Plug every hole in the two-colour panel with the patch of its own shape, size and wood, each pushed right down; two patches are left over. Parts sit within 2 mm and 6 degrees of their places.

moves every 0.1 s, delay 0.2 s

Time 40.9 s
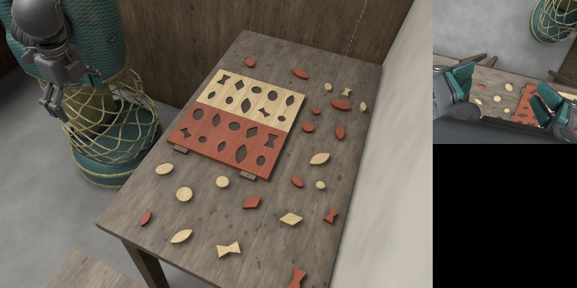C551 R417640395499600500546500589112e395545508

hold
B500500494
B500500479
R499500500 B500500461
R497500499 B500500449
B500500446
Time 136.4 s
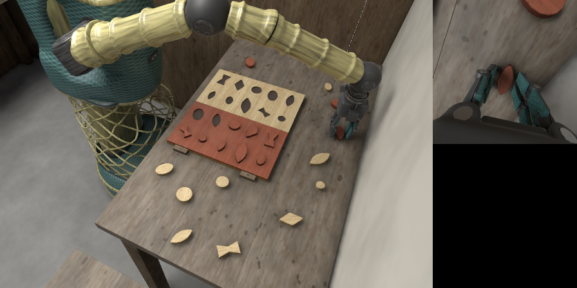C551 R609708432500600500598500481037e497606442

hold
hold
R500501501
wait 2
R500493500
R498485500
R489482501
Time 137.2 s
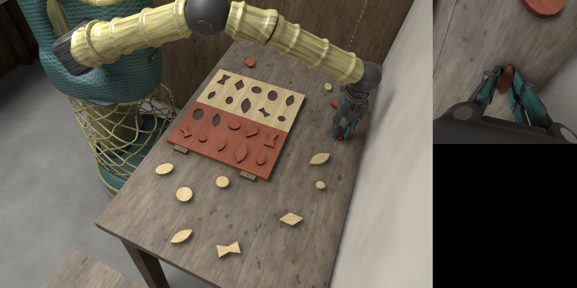C551 R609708432501600500598499481027e497606442

R477484503
R465485504500499500500
R455485505e468457494
R449488505e465458493
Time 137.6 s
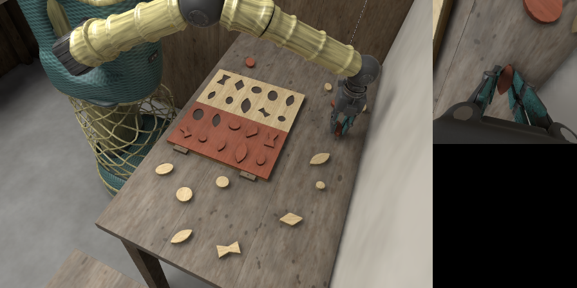C551 R604702433501600500598499481027e493598442

R447491505e464460495
R445493506e464463497
R445494506e465466498
R445495506500499501500e465469498
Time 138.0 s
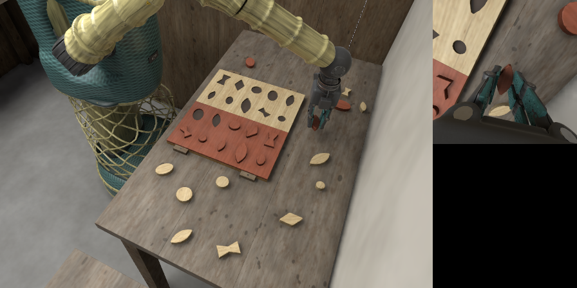C551 R583697435502600500598498482027e478579440

R445497505
R445498505
R445499506
R445500506e466479499
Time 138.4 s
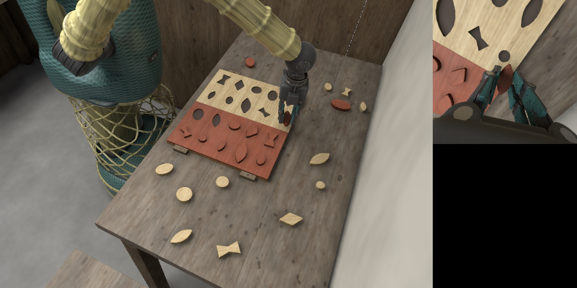C551 R559695437502600499599498483027e461564439

R446501505
R445503505501499501500
R446504506
R449505506e472486502
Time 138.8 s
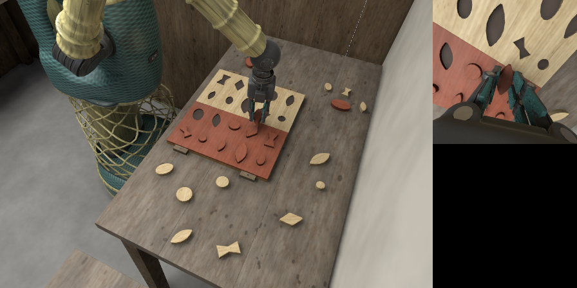C551 R534695439502600500599498483027e446554440

R454506505e475489502
R462507504500499501500e481492502
R471507503e488495501
R481506502e494497501
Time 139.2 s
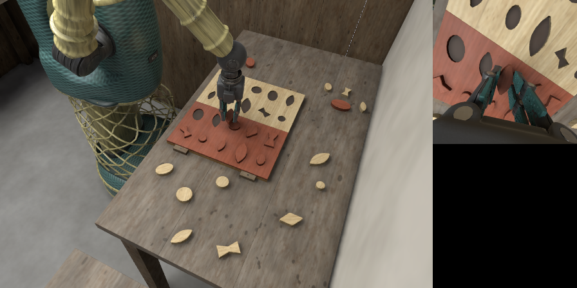C551 R512697441501600500599499484027e433547441

R490504501e498499501
R496502500e500500501
hold
hold
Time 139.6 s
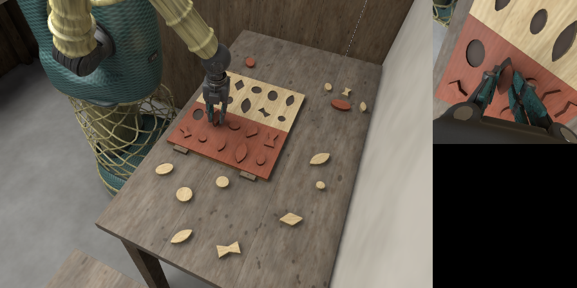C551 R502699442501600500599499485027e429546441

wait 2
R501501504
R501503507
R501505506
R500506504
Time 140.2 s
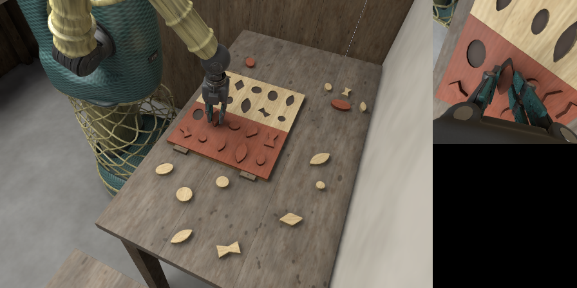C551 R502700443501600500599499485027e429546442

R500507502
R500507501
R500506500500498500500
R500505500
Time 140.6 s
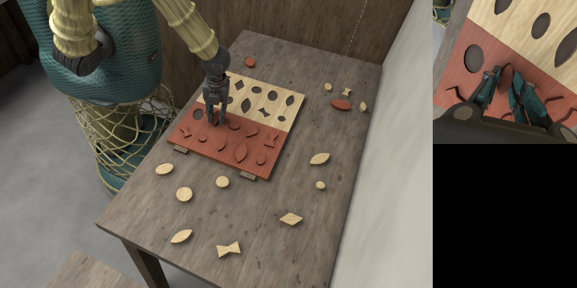C551 R502703445501600500599499485027e432546443

R500504500500501500500e504502500
R501502501500505500500e503501503
R500500501500503500500e501500502
R500500500500499500512e499500498
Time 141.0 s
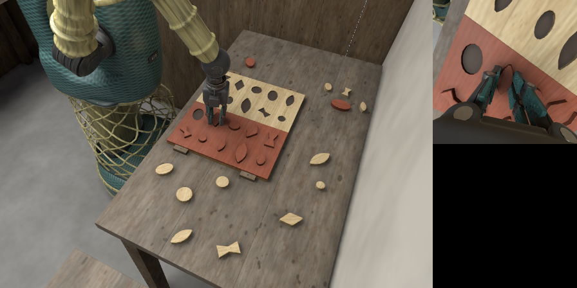C551 R502705445501600500599499486027e434547443

R500499500500498500500e499500498
Re500500499
hold
R500499500
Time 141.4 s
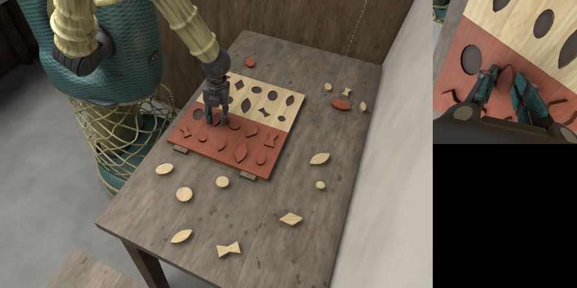C551 R502705445500600500599500485039e434547443

R500493500
R500486501
R500489501500499500500
hold
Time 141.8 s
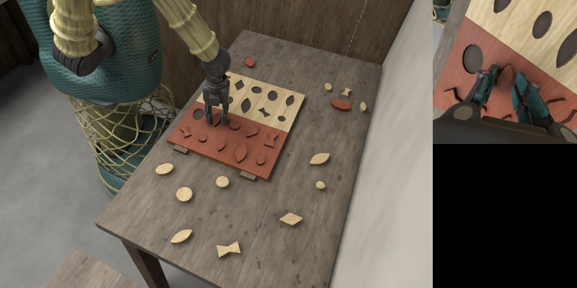C551 R502703445500600500599500485039e433547443

hold
R500500501500500500461
hold
hold
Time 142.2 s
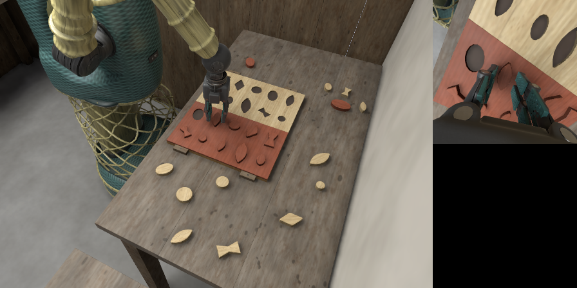C551 R503701445500600500599500486039e431546443

hold
hold
R500500500
R500501500
R500504500
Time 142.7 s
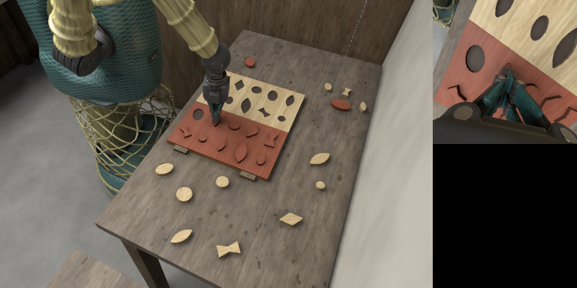C551 R502701445501600500599500486000e431546443

R500507500
R500508500e506504498
R500506500e505503498
R500504500e504502500
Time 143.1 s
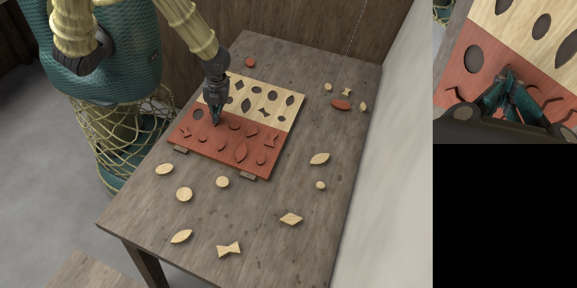C551 R502703445500600500599500486000e432546443

Re503502499
hold
hold
R500498500
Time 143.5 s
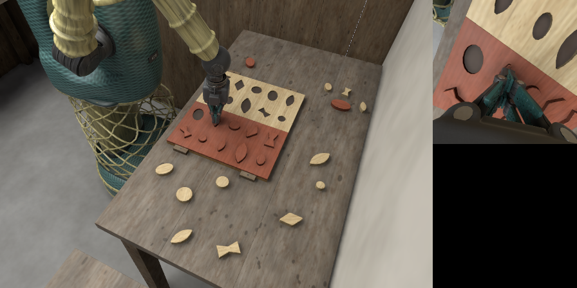C551 R502703445500600500599500486000e433547443

R500493500e493498498
R500493501e491500488
Re492504478
Re493507474
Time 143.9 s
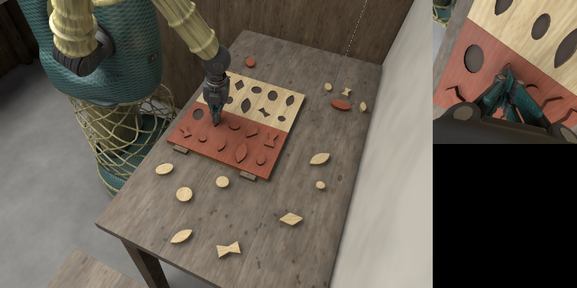C551 R502701445501600500599499486000e432546442

Re493509472
Re493510471
Re494511470
Re494512470
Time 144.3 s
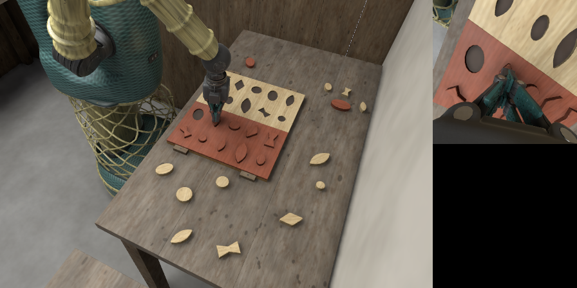C551 R502701445501600500599500486000e428549432

Re494514469
Re493516469
R501499502500500500540e494516471
R505495511500499500540e500512481
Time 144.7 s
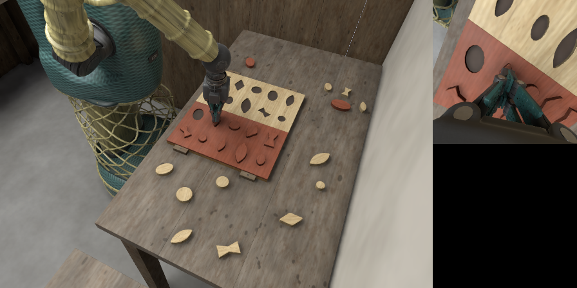C551 R503701445501600500599499486000e426554419

R510491523500498500540e508504498
R514491535500498500536e517498514
R518492543500497500500e524496523
R520494546500497500500e528496527
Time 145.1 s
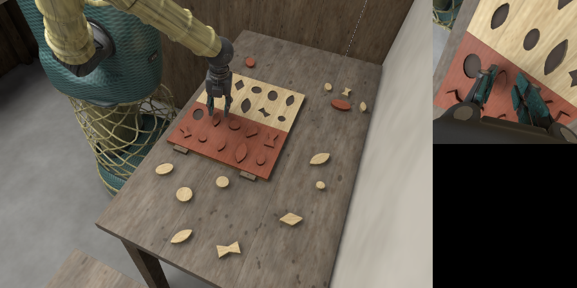C551 R505699452501600500599500488045e426559411

R521495548500497500500e529498528
R521497549500497500500e530500528
R521498549501497500500e530501529
R521499549501497500500e530502530
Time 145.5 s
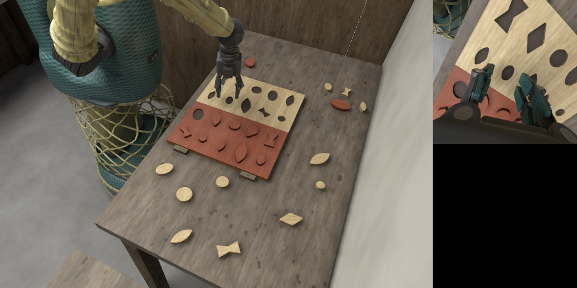C551 R514696472500600499600500492052e437557423

R521501550501497500500e530504530
R521502550501497499500e529506530
R522502549501496499500e528507531
R521504549501496500500e528509532
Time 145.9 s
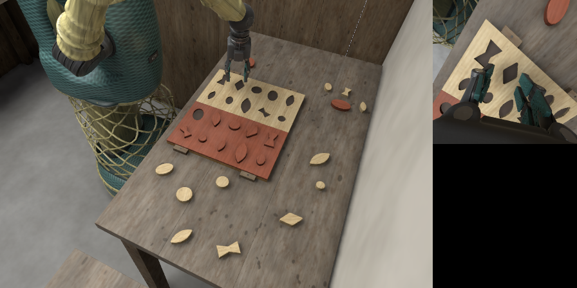C551 R523696494500600500600500497052e451558437

R521506548500497500500e528510532
R520507546500497499500e526511531
R517508541501497499500e523511528
R514509533501497499500e519511523
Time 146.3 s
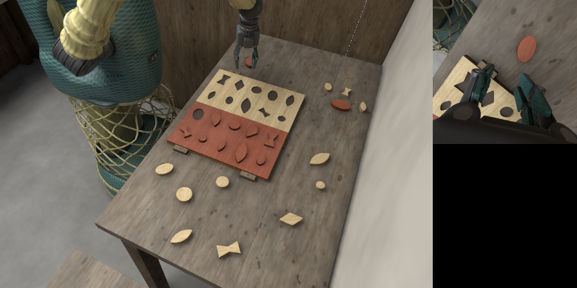C551 R532698516500600499600500502052e463561452

R511509524e515510517
R507507515501498500500
R504504508
R502502503
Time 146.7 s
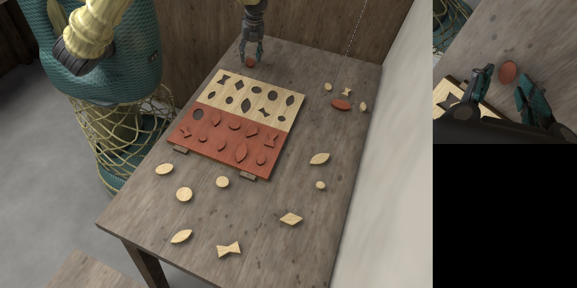C551 R537702529500600500600500506052e472566463

R500501501
hold
hold
hold
R500504500500501500500
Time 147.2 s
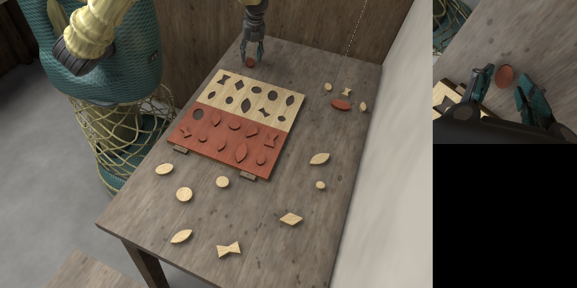C551 R538703531500600501600500507052e474568464

R499509500500503500500
R499511500500503500500
R500510500
R500507500
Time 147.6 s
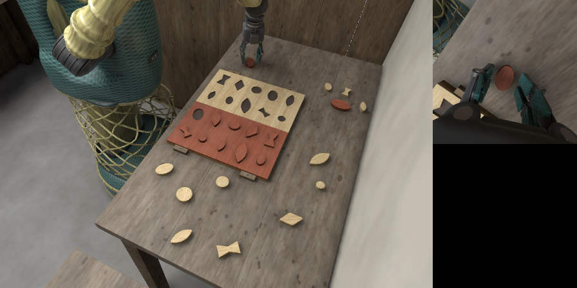C551 R538705530500600501600500504052e474568465

R500504500
hold
hold
R500500500500501500460
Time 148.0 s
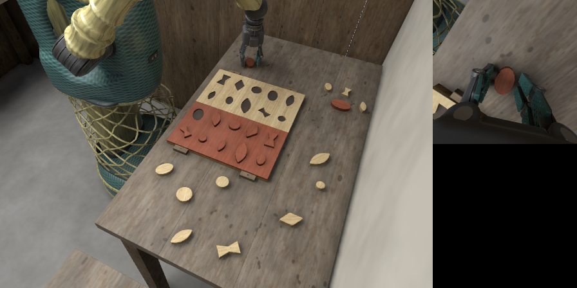C551 R538708530500600501600500503052e475569466

R500500500500501500460
R500499500499500500460
R500500500499500500464
R500500500500500500500
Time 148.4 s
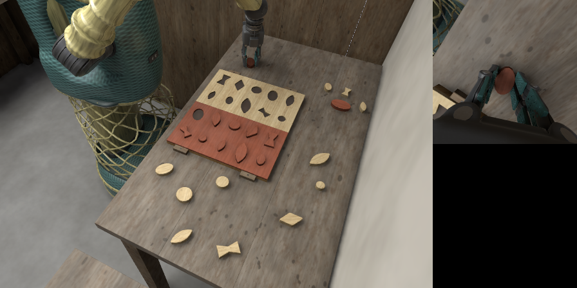C551 R538708530500600500600500503036e475569467

R500501500
R500502500
hold
hold
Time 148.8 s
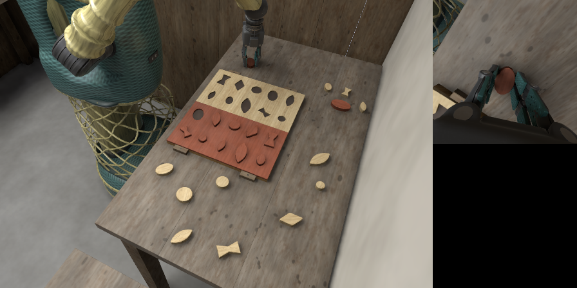C551 R538708530500600500600500503036e475569467

R500493500e497498495
R499485499e493494492
R494482492e488490489
R489484484500501500500e484488485
R483486475500502500500e479486479
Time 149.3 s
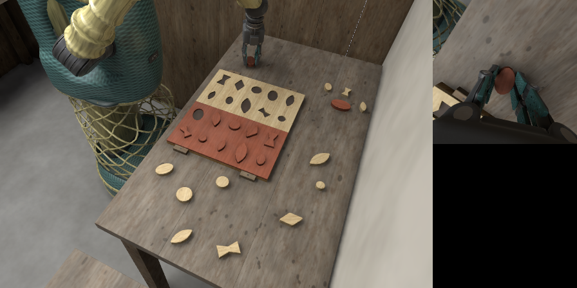C551 R538705530500600500600500503035e474568465

R478487467500503500500e474485474
R475488462500503500500e472485471
R473490460500502501500e471486471
R473493459500502501500e471488472
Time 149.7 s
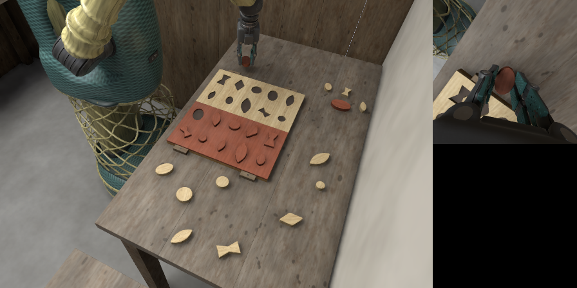C551 R531699519501600500600499500035e465561456

R473495459499503501500e470490472
R473496459499503501500e470492473
R473497459499503501500e469493473
R473498460e469493474
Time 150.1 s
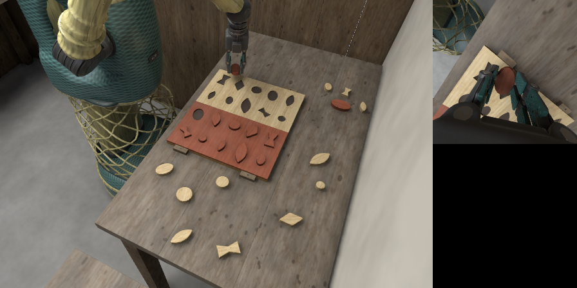C551 R519695501501600501600499496035e451556443

R473499459500502500500e468494474
R473500459499503500500e468496475
R473501459499503501500e468498476
R474503459499503501500e468499477
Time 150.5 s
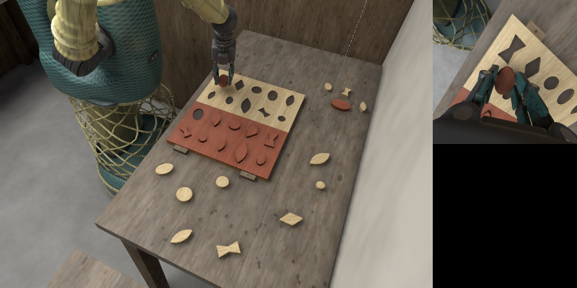C551 R507694483501600501600499493035e437553430

R474504460e468501477
R474505461499502500500e469501479
R477506464499503500500e473501482
R482507472499503501500e481502488
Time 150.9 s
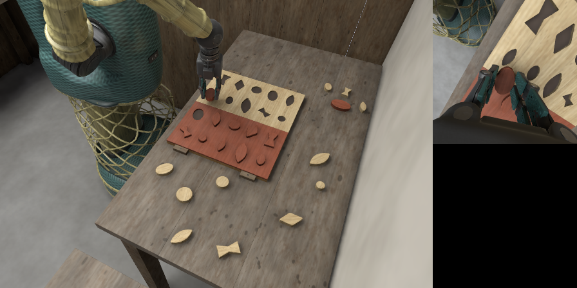C551 R496696465500600501599500489035e423553419

R487507479499502501500e487502492
R491505486499502500500
R495503492
R498502496
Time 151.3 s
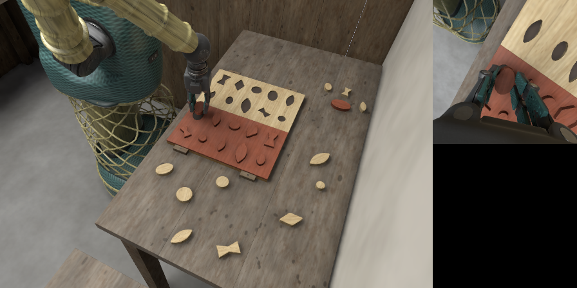C551 R487699452500600501599500485035e413555412

hold
hold
hold
hold
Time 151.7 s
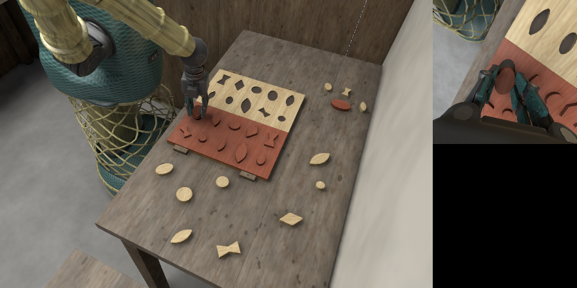C551 R486700450501600500599499484035e412554411

R501501504
R501503507
R501505507
R501506505
R500507502
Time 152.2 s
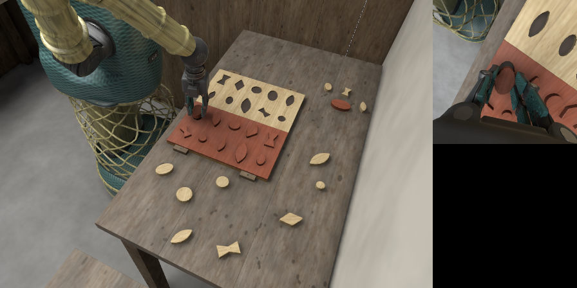C551 R486700451500600500599499484035e413554413

R500508500500499500500
R500506500500498500500
R500505500500497500500e504504494
R500504500500501500500e504503497
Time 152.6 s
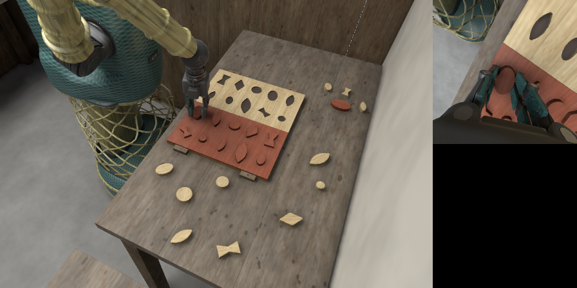C551 R486703452500600500599500484035e417554414

R501503500501505500500e504500503
hold
R500500500500499500512
hold
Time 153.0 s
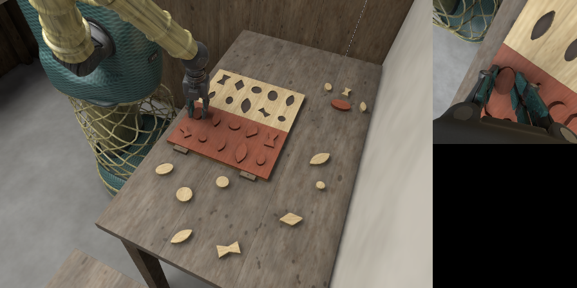C551 R486705452500600500599500483036e419554414

hold
R500499500
R500498500
R500492501500499500500
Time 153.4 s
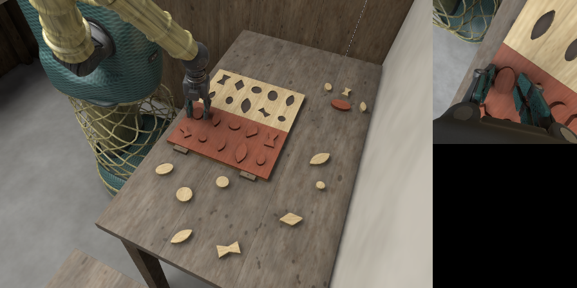C551 R486705452500600500599500484048e419555414

R500486501e486499495
R500489500e488500495
R500496499
hold
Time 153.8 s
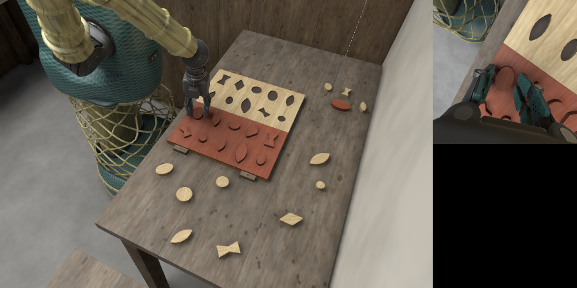C551 R486701452500600500599500485048e415554413

hold
R499500500500500500460
R500500500500500500460
R500500500500500500460
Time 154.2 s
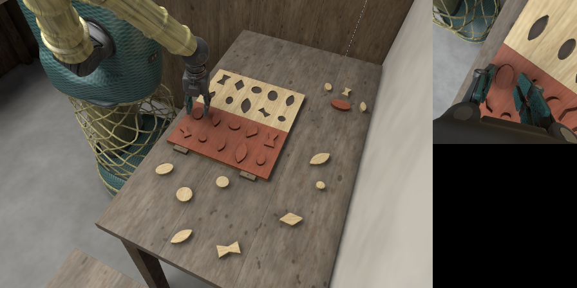C551 R486700452500600500599500485048e414554412

R500500501500500500473
hold
R500500500
R500501500
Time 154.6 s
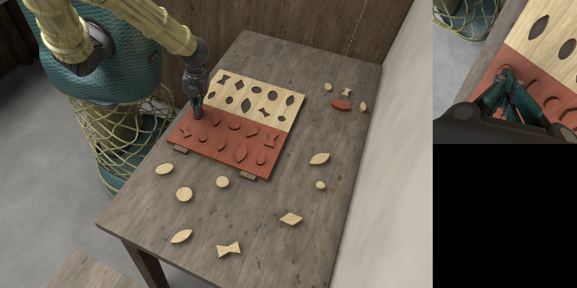C551 R486701452500600500599500485000e414554412

R500504500
R500507500
R500508500
R500506500
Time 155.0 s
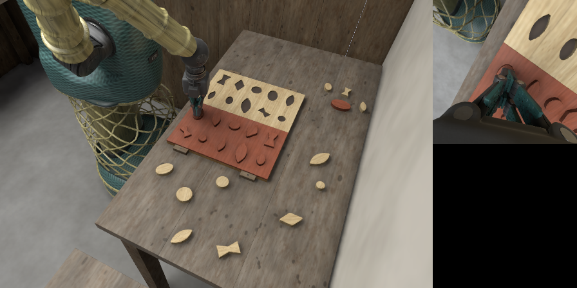C551 R486702452500600500599500485000e415554413

R500504501
hold
hold
R500498501e497501497
R501492499500500500535e492501495
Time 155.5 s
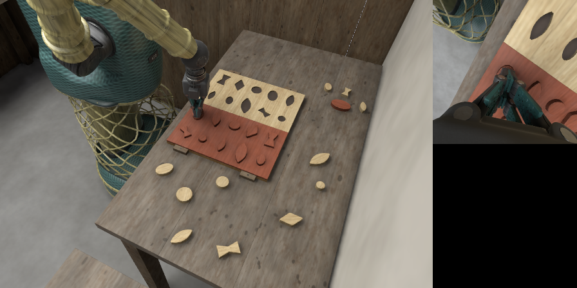C551 R486703452500600500599500485000e417554414

R509489493e493502493
R519490486500502500500e499505490
R530492477500503500500e505509487
R537492471500503500500e509512487
